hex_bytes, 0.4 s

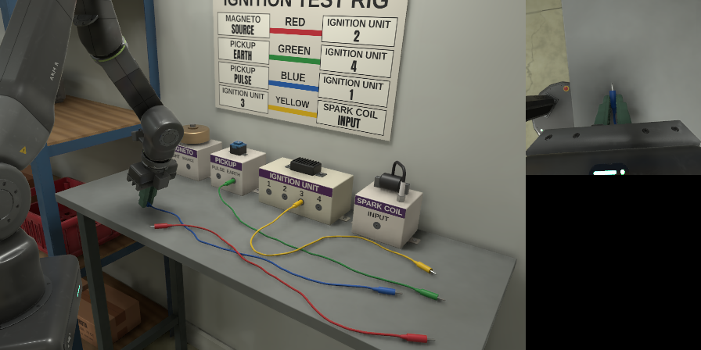R -288 465 994, -31 92 25, 64 0 77, 10. Camera 496, 1 37 93, 100 -2 0

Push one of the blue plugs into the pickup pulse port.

860A105E55957F4D5EFF5
